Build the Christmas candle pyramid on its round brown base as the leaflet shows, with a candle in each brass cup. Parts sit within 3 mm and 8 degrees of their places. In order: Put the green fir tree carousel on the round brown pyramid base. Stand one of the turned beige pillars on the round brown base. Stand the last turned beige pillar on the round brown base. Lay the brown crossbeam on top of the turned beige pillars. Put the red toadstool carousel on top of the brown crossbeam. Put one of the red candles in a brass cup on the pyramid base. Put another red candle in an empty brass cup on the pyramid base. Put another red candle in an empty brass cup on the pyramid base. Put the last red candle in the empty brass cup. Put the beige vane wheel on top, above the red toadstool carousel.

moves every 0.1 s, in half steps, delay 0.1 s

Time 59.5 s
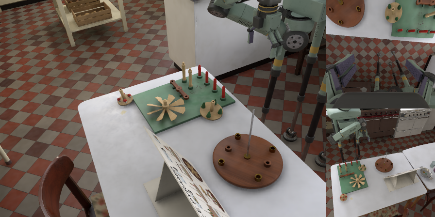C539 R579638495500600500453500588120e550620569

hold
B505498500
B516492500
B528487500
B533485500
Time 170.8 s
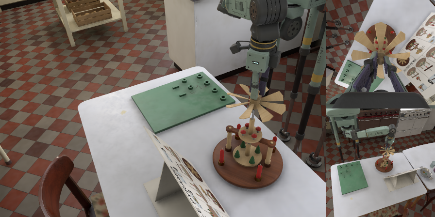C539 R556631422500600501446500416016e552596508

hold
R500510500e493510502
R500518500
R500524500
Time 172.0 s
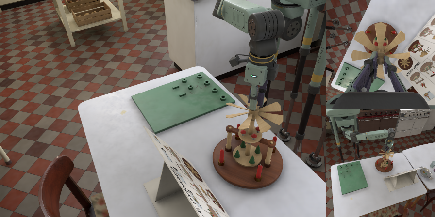C539 R556641422500600500447500415016e548601509

R500500500500502500520
hold
hold
hold
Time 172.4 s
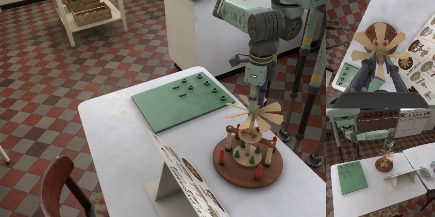C539 R556641422500600500446500416032e548601509

hold
hold
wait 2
R500474500500500500540
R501446504500500500540
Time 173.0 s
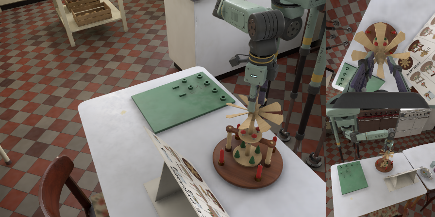C539 R556640422500600500446500416037e549600509

R513432527500500500540
R526440553500500500540
R535458573500500500540e477490555
R541476584500500500540e468502564
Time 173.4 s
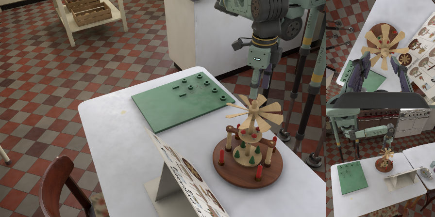C539 R560628430500600500446500416062e548595517

R541490587501500499533e473498571
R544498590e478492574
R544502593e481494574
R542508591e484498571
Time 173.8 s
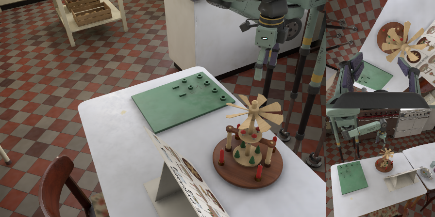C539 R570626451500600499446499416100e543594533

R542510589e487500568
R541512581e490502562
R535512570e492504551
R523510551e496504535
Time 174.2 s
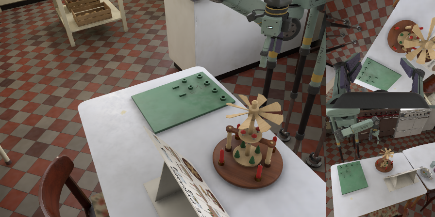C539 R578628468500600499446499416100e541594546

R513506527e497504517
R504502510
hold
hold
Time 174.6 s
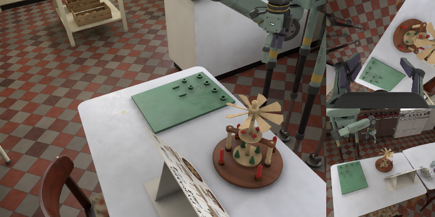C539 R579629472500600500446500416100e540594549

hold
hold
hold
hold
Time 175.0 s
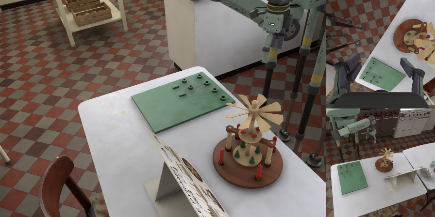C539 R579629472500600500446500416100e540594549

hold
hold
hold
hold
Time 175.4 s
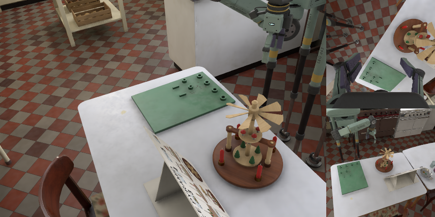C539 R579629472500600500446501416100e540594549

done
